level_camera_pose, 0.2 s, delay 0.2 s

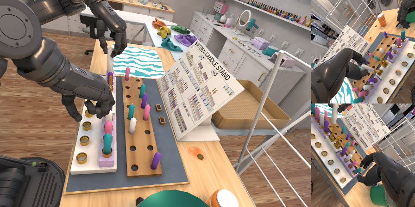R -95 291 288, 0 100 0, 82 0 57, 29, tips 15 25 124, 24 68 125, 6 69 125, -10 40 66, -22 39 60. L -99 247 538, 1 100 0, -97 1 26, 12, tips 15 -33 124, 24 -59 126, 6 -60 125, -10 -42 56, -22 -42 51. Base. Camera 508, 13 62 77, 98 -20 0
R476573322500600500582500557029t500500500i500500500m500500500r500500500l500500500 L475562385501600500403501526012t500500500i500500500m500500500r500500500l500500500 B500500500

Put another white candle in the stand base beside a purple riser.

Rt499501500m500499500 L459578381500600500403500526000t502484495i499508497m500507497r500501500
